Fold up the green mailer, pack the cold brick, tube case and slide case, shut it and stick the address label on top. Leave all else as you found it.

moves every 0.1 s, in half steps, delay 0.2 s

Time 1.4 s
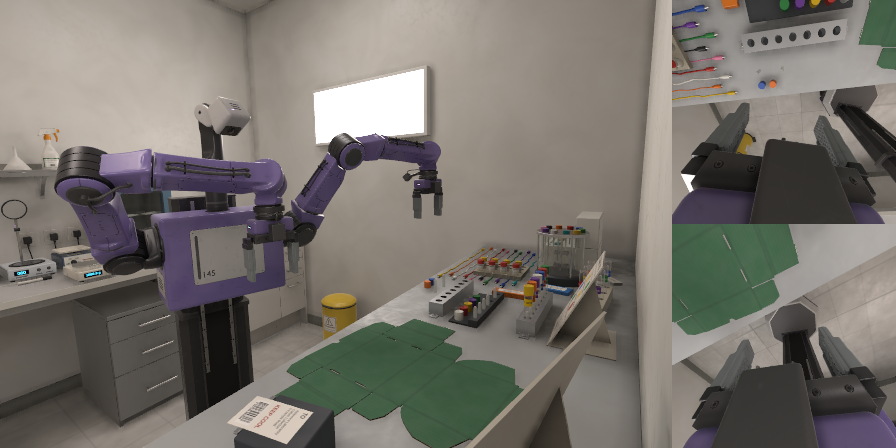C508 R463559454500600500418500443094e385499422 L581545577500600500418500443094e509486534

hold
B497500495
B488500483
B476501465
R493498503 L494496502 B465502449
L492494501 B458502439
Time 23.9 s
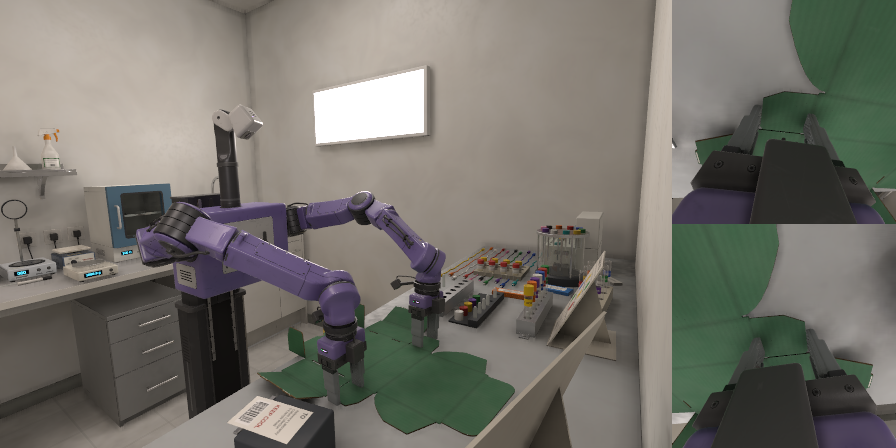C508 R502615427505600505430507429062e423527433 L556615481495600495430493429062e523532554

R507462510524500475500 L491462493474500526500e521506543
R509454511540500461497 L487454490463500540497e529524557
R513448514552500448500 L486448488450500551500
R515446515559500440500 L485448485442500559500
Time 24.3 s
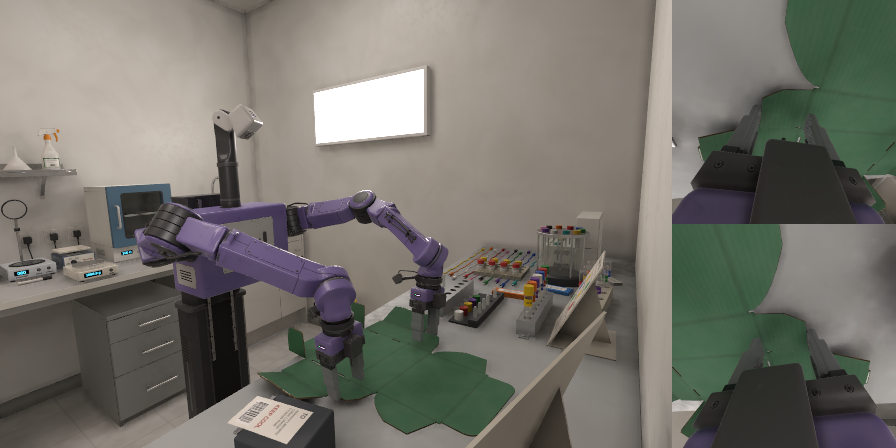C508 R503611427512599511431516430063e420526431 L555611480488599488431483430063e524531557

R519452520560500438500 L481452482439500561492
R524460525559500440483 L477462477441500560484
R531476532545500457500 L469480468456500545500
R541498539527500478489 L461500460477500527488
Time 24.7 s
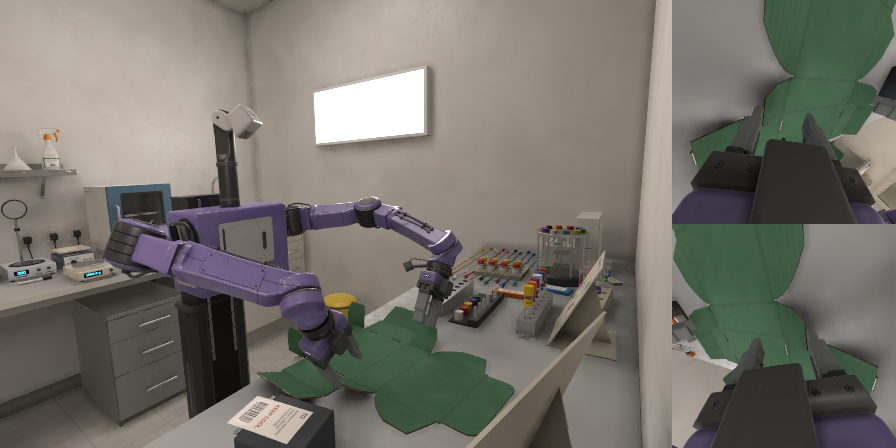C508 R503602428539583538442555440051e405532422 L555601480462583460441445441049e529537567

R551512550506500498500 L451514451498500505500
R556528556490500513493e563490521 L444528444513500490494
R560548559480500524500e581480533 L443548442524502479500
R561544552474502526496 L449544441524500475496
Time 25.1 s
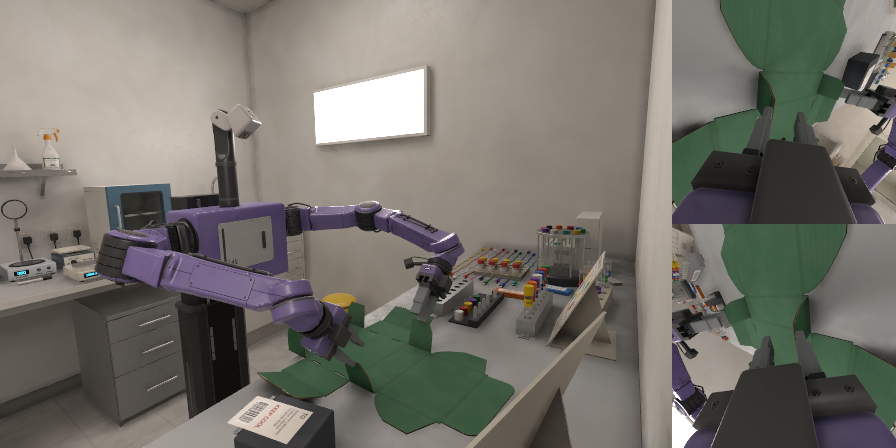C508 R508596434549572549450569448026e401537420 L549596474452572450449431449026e529541569

R548540547473502524500 L452542453524500475500
R538548543474502522500 L454548463522500475500e478496442
R528552530 L469552472e482506458
R520550516491500508500 L483550481e490516472
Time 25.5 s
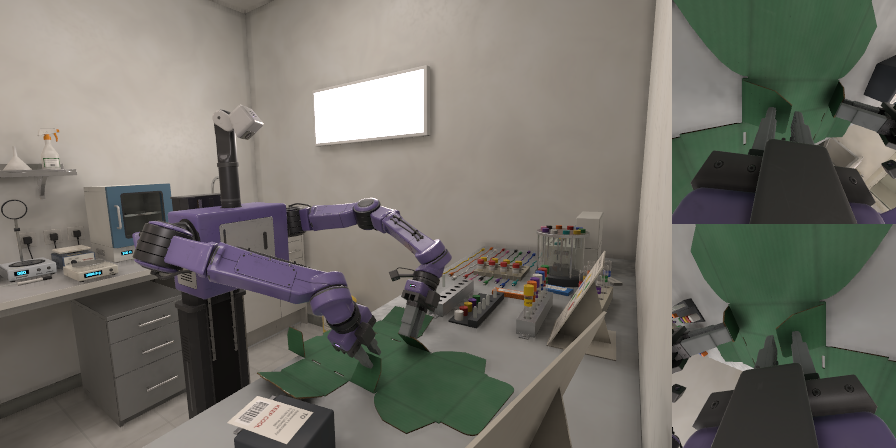C508 R518606443537586537440552439024e419534429 L539606465464586463440448439024e526537558

R509534507497500503500 L493534490503500497500e494510485
R503510503 L497510497e498502494
R497466503496498502500 L493470503503500497500e502478504
R488426507491494504507 L488430507505504496503e501454517
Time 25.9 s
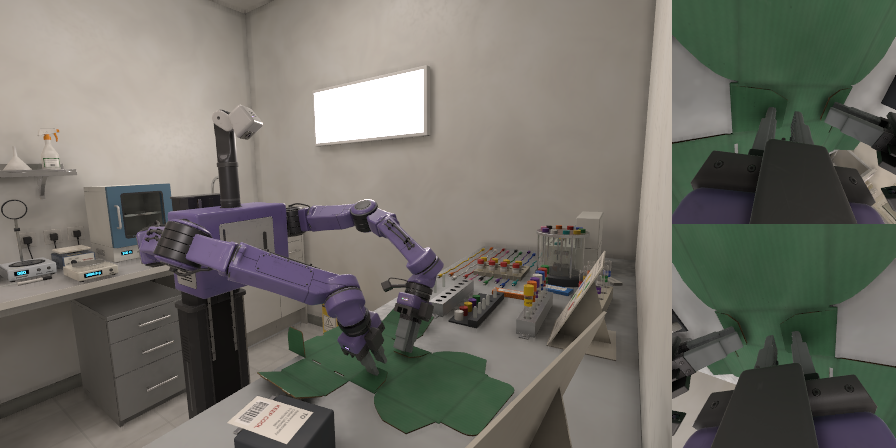C508 R520611445534588533438547437024e423535431 L538611462467588466438453437024e524539555

R462416529475474502500 L470414526504526483500
R429436558459452500508 L450426547504550468507
R408468585447434498500e461410510 L436458560503574460500
R402490598441424499506e470412521 L439482556504586457513
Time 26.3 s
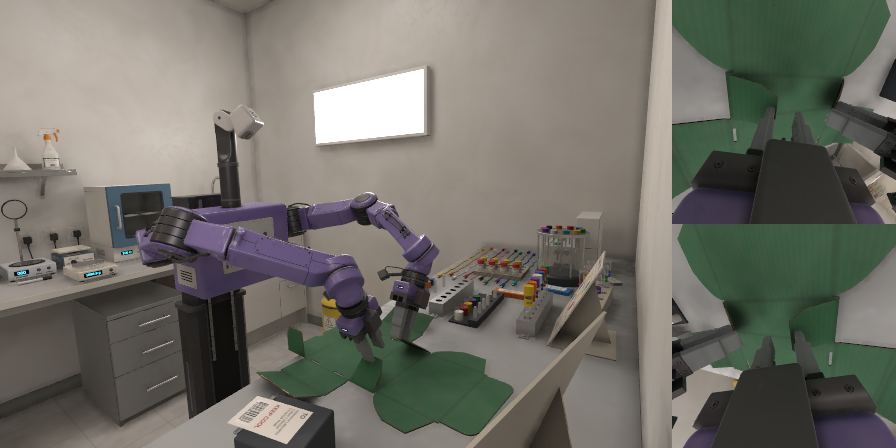C508 R518602448530591528442541429038e421528432 L535602464470591470431458441034e524533557

R415500608439416500500e491422536 L453500542503596462500
R430504617440410502506e517430556 L469510528505600465512
R451506625441406505500e543444571 L477514518507602471500
R467506631443404509507e562456585 L482516514508600473513
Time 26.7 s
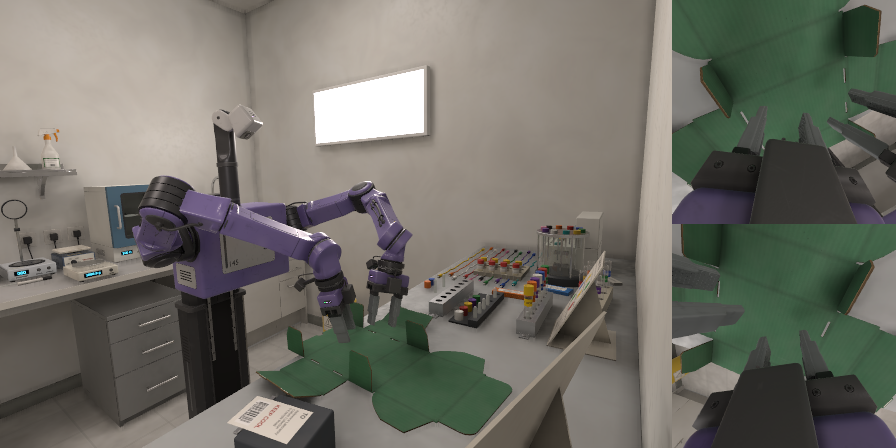C508 R503599463524597508479513403050e416513435 L525599473481597484404478482058e524523562

R479506635446402510500e571468596 L484516513508600473500
R485510634446404512503e573480601 L485522511506598474516
R487524623452414509500e570494599 L491538508506584478500
R489544602460430508500 L497556503505566485506
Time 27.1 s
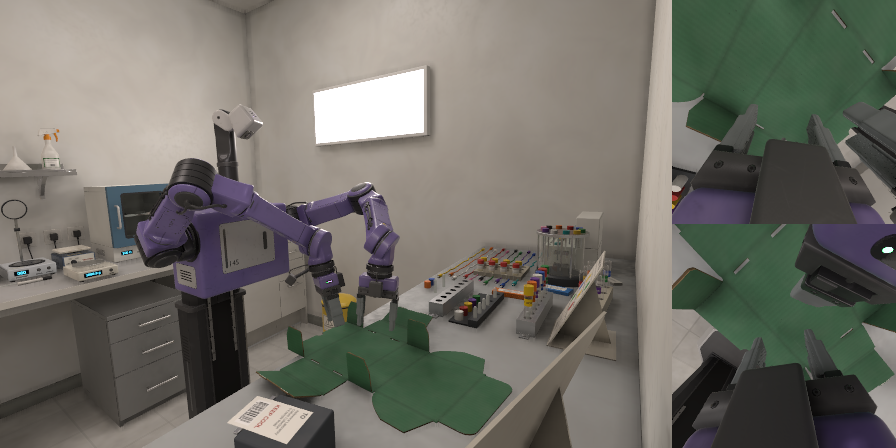C508 R497600485521597488533481408060e425505448 L522601475492600496407494537085e523524558

R490570569476454506500 L502566499503544492500
R493584535488476503500 L504566498500526496500
R495568513 L504558498499512498500
L502546499e504530494
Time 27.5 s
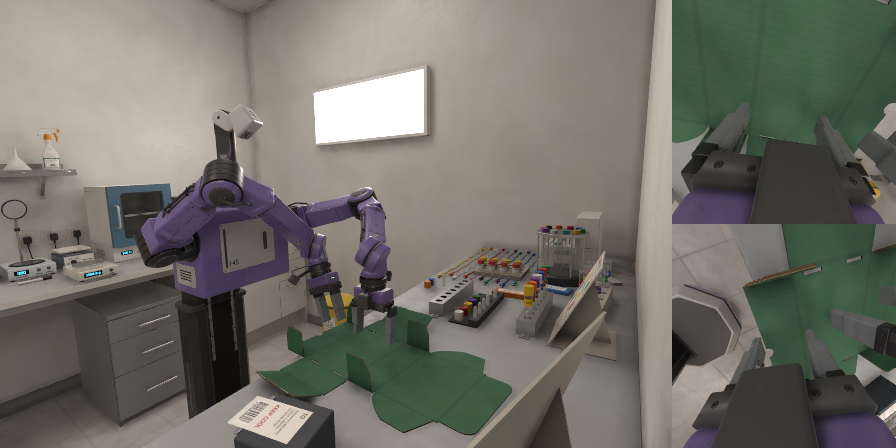C508 R495608501524594476565466432060e436505463 L522610476499600500427499568094e523528556

L500530500
hold
R502502499
hold
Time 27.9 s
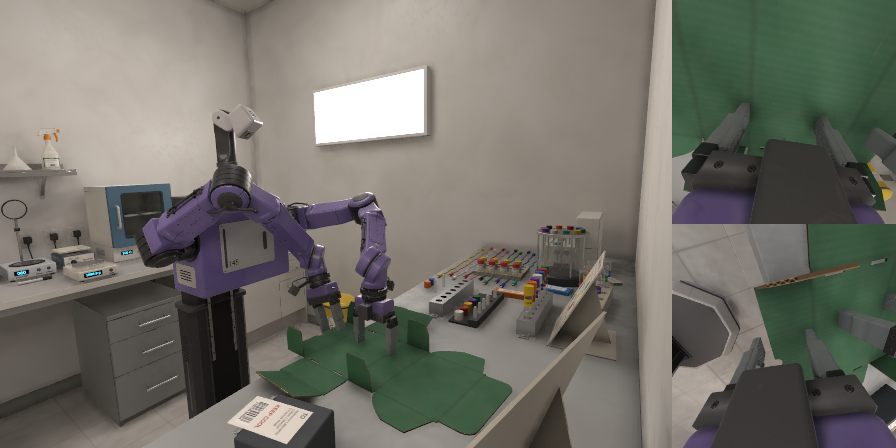C508 R494614502525594476567465434060e439509466 L522615475500600500429500570094e523532554

hold
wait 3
R505502496
hold
hold
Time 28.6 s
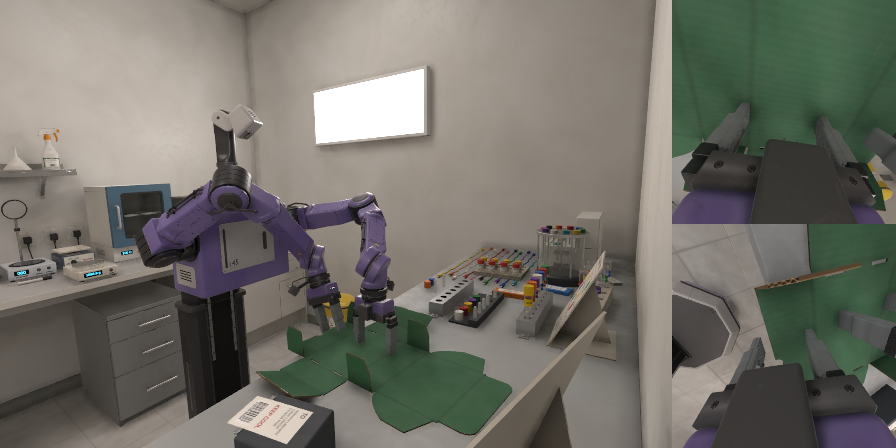C508 R494615502525594476566465434060e440509466 L522615475500600500429500570094e523533554

hold
hold
R510500487e499508487
R517498480
R517494480
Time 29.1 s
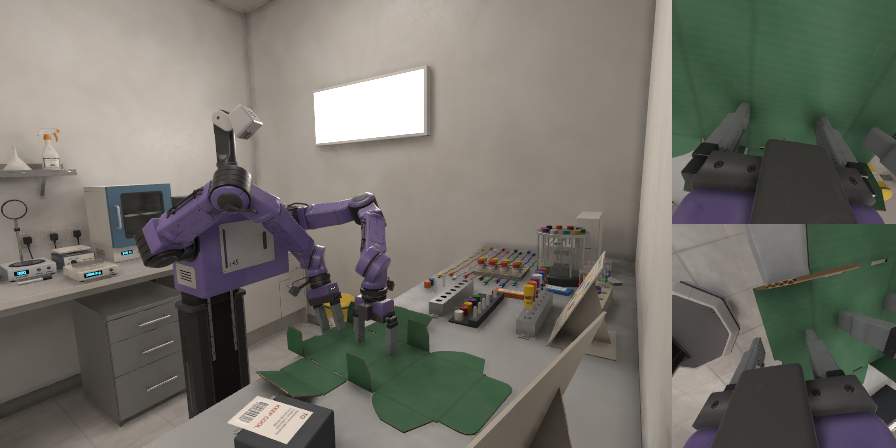C508 R495615501525594476566465434060e440509466 L522615475500600500429500570094e523533554

R512488486
R509480490
R509472490499500498497
R511466489504498494500
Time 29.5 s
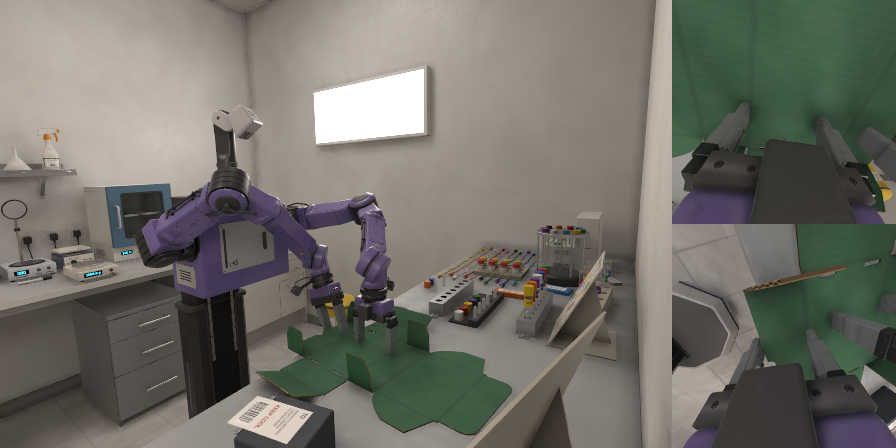C508 R496614499524594476567466434061e439510464 L522615475500600500429500570094e523533554

R512462486510494487489
R515462485516490480500
R518464481522488475485e452492431
R521470478525486472500e448502422
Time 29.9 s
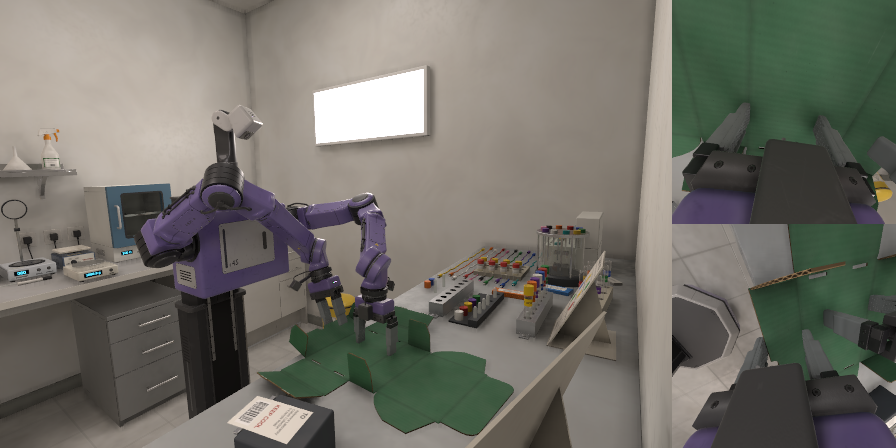C508 R497608499528594480567466433051e436507462 L522615475500600500429500570093e523533554

R522478475527486471485e449516420
R520488476528486473500
R519496479527488476488
R512502486520492485500
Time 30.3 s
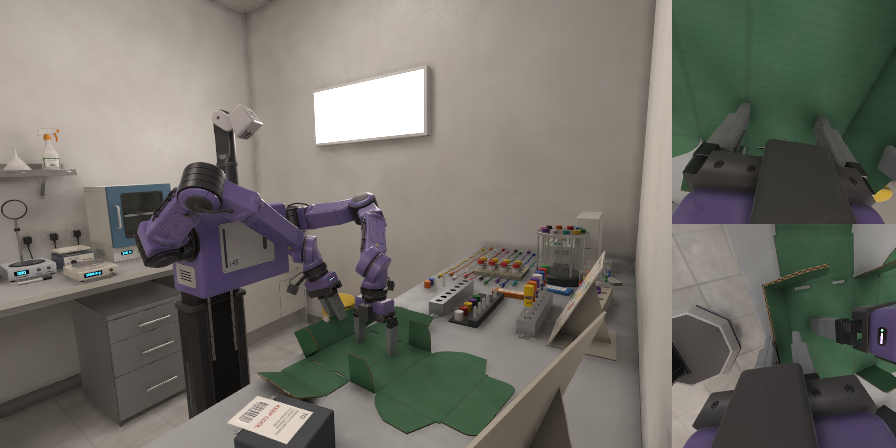C508 R500603496542591496567466434024e429507450 L522615475500600500429500570092e523533554

R508508492515496494487
R503506497509498501500
R505506496509500505500
hold
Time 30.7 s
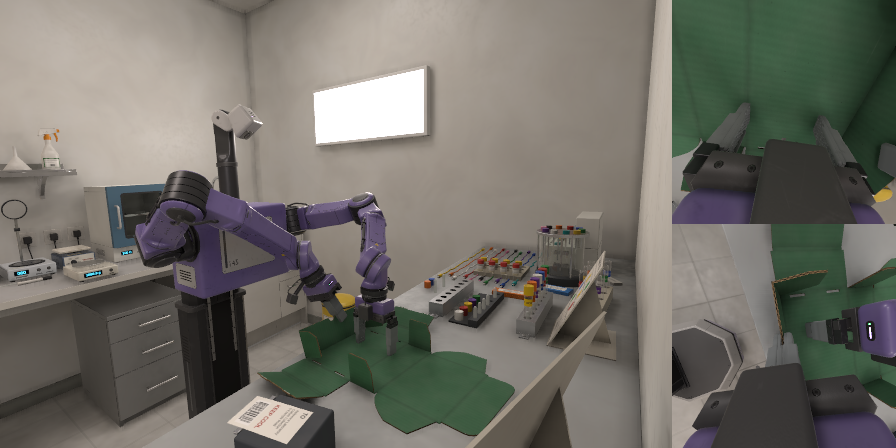C508 R501603495549587508567468433003e423511441 L522615475500600500429500570092e523533554

hold
hold
hold
L512486488
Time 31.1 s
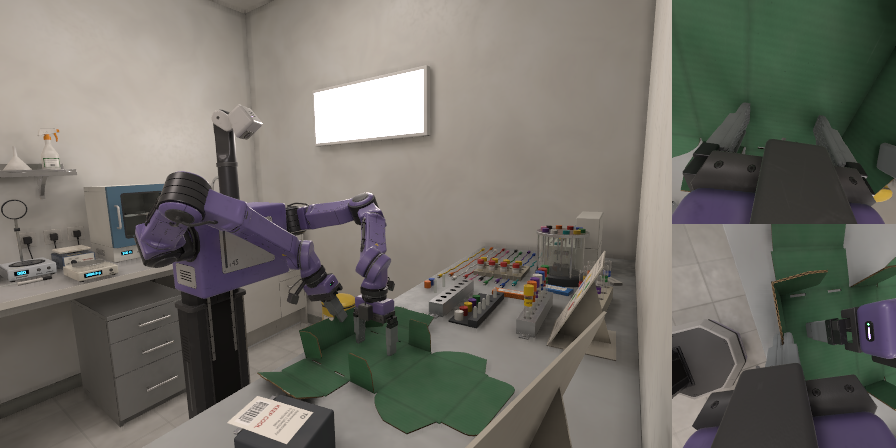C508 R501603494547588510568471433003e423512440 L522615475500600500429500570092e523533554

R503506497505500502500 L532456473
R508506488514500512500 L569446452500498500500
R511506480525500522500 L595452442
R514506477532500530500 L614474467e484530463
R515506479536500533500 L618486498e497530488
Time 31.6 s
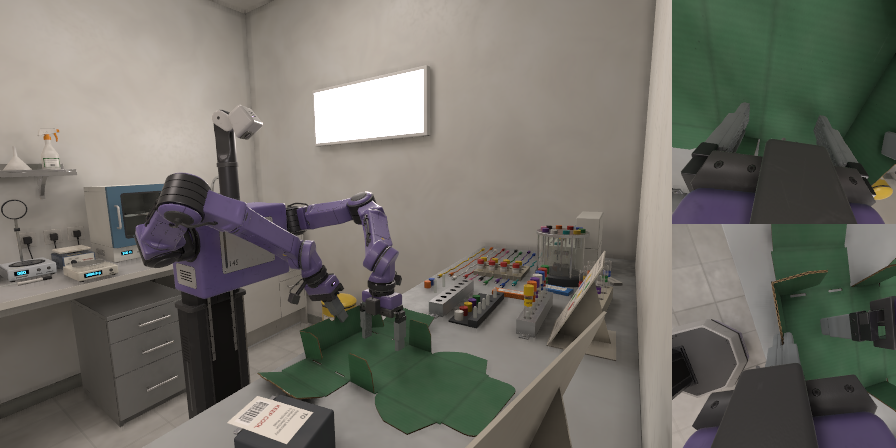C508 R502603494545589512569475432003e422512440 L529609471500600500429500570094e522532552

R512506486527500523500 L593494530
L556496546
R502508499506500504500 L517490545
L492478538
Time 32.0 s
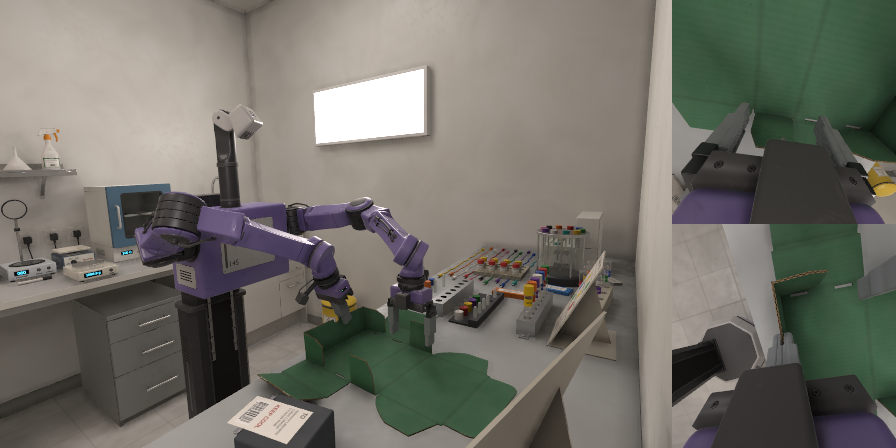C508 R504602491530592527571498430003e421521434 L546607471499600500428499570094e521536548

R501508502503500501500 L477470533
R502508499 L469466535
L461466541
L454468545501500502495e514472553
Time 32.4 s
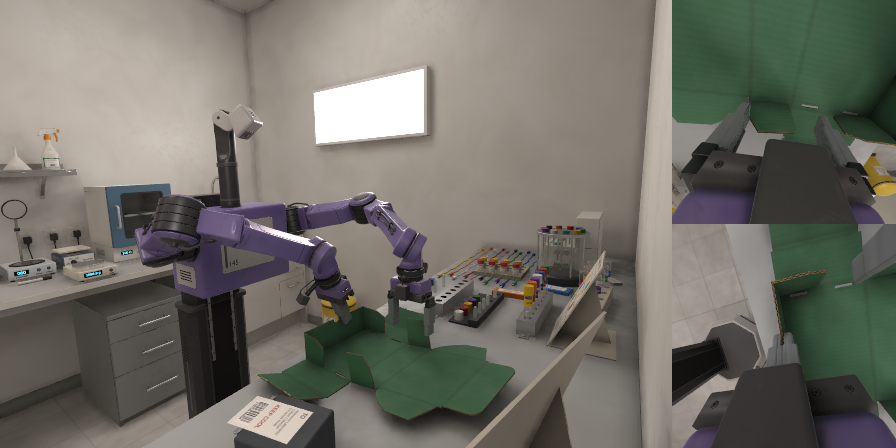C508 R504602491528591529572499431003e421522434 L545603477501600499428501570094e524532556

L447478550
L446490551503500503488
L451504549
L459516541504500505491
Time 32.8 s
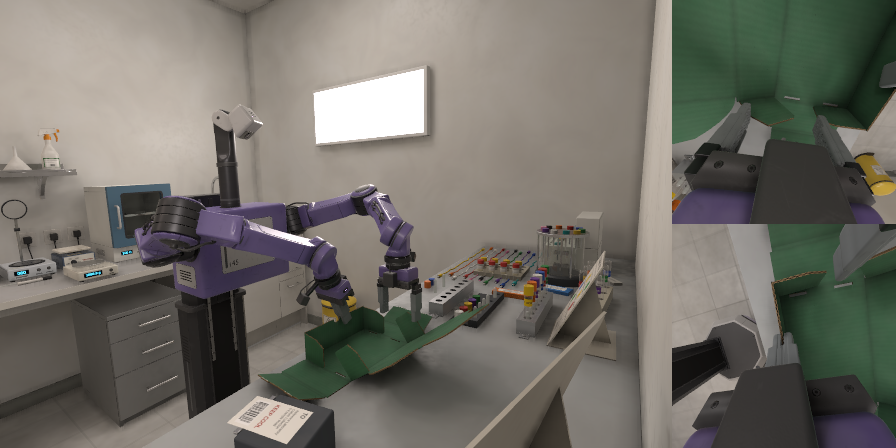C508 R504602491528591529572500431003e421523434 L538597483502600498428503570083e526526565

L468524533
L477528523
L487526514
hold
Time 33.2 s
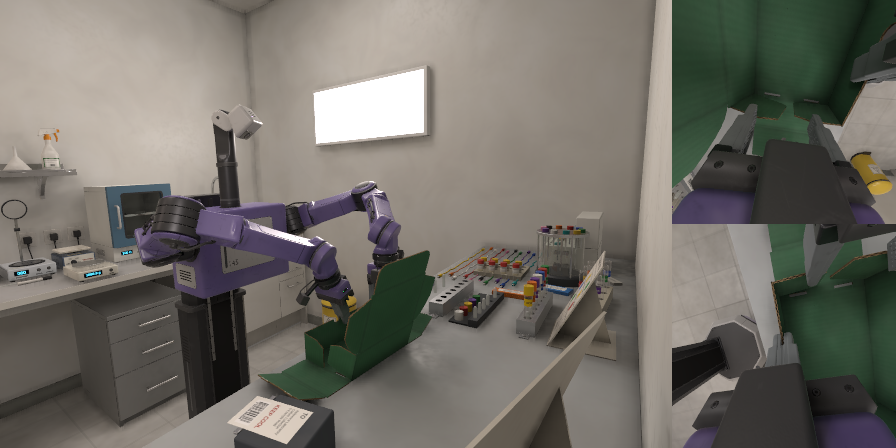C508 R504602491528591529572500431003e422523434 L532597490501600498429502570074e527524572

hold
hold
hold
L499520503504498505494
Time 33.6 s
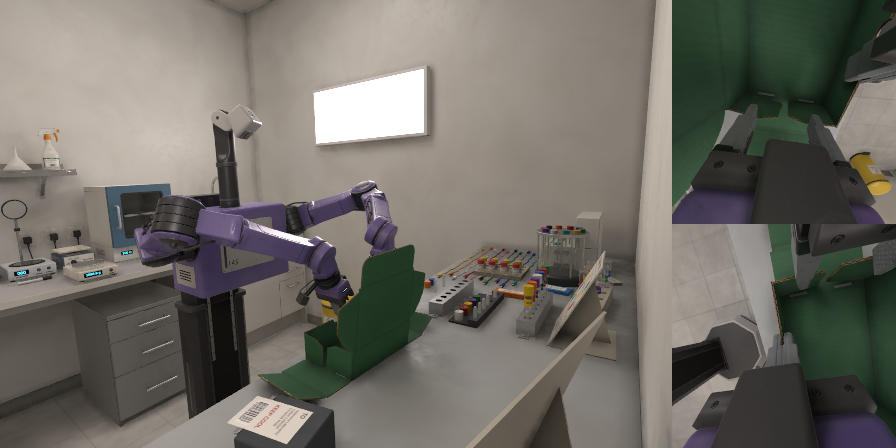C508 R503602491529591529572499431003e422523434 L530598491502600498428502570073e527524573

R506508498500504500521 L496522506503496503500
R504506498500502500500 L496520506503496503500
R502500495501500502522
R490468482496502506500
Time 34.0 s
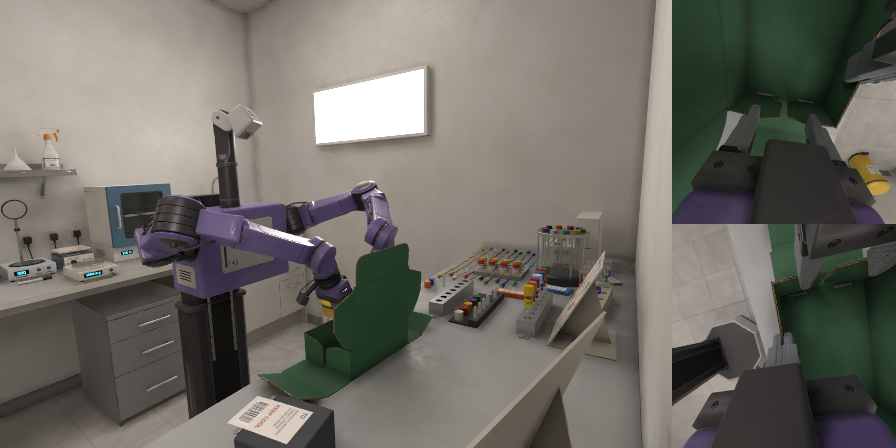C508 R504602491529591529572499431003e422523434 L530599491501600498428502569066e527524573

R474434463494508511516
R455424434496528517500e438444487
R438444411502548521493e421454477
R431470394507564523500e412466472
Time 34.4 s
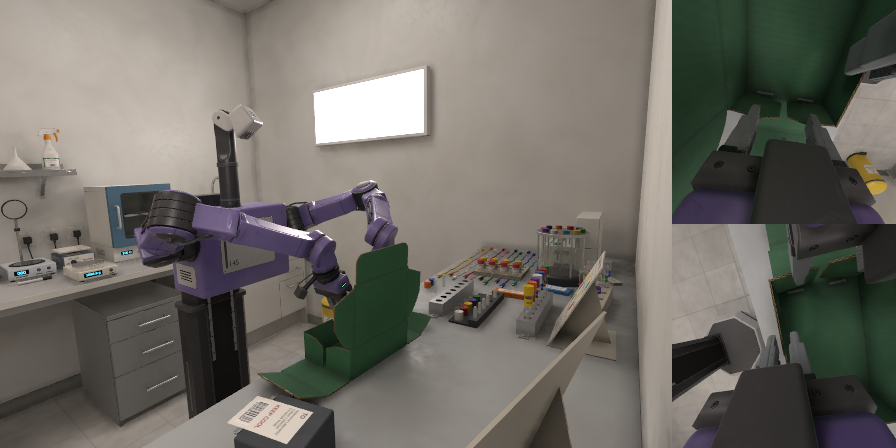C508 R501597487526593527571500430019e420520433 L530599492501600499427501569066e527523573

R428484387512572523488e406474472
R428490385512576523500e407480476
R427496383514578522500
R429500383514578522500
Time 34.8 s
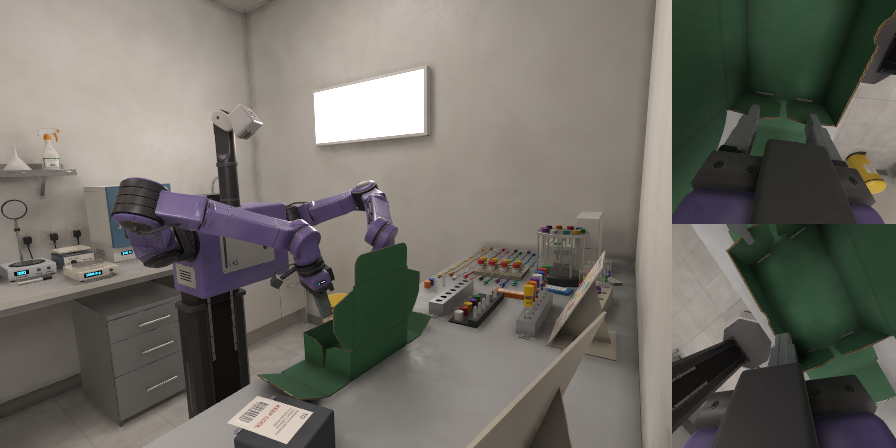C508 R490591471523595522543511410000e406513429 L530599491500600499427501569066e527523573

R430508382514578522500
R433516383514578522500e425504488
R435524382515578520500e432512488
R437530381515576520500e439516489
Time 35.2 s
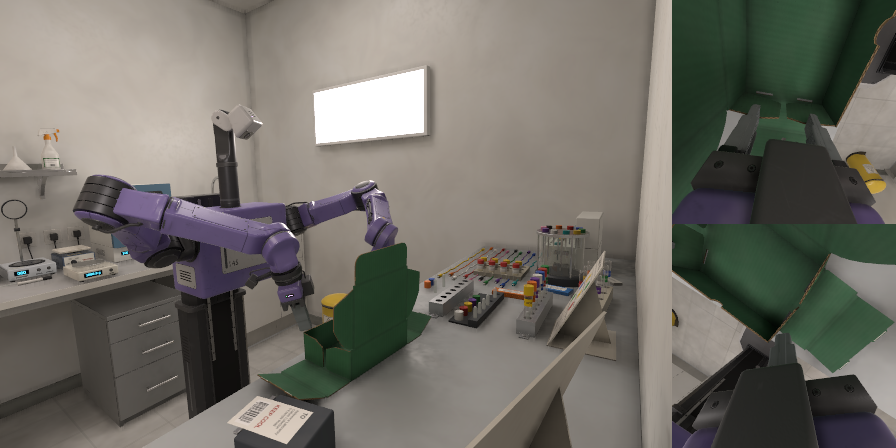C508 R479591451521596520499521402000e391511426 L530599492500600499427501569066e527523573

R439536382514574518500e449518491
R444544387512572519500e460518493
R451554399511564515500e473522492
R465570428507546512500e492524491
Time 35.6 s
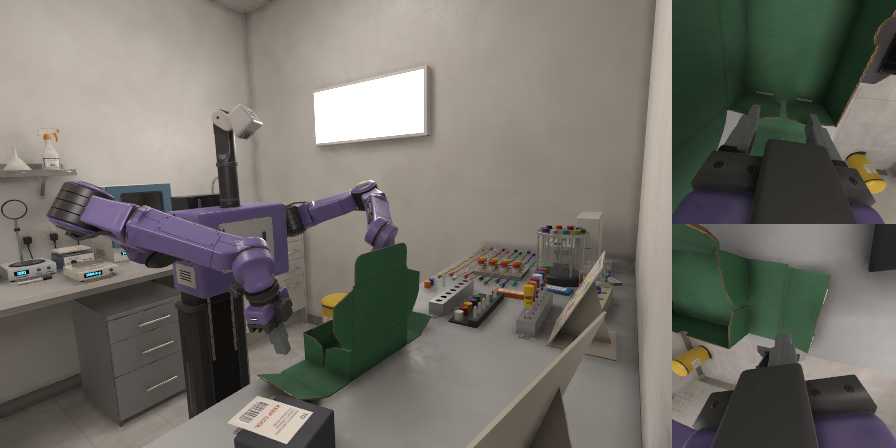C508 R468596432519596520456526414000e380514424 L530599492500600499427501569066e527523573

R483582459503528507500e508528488
R499582487
R511566506
R521532519
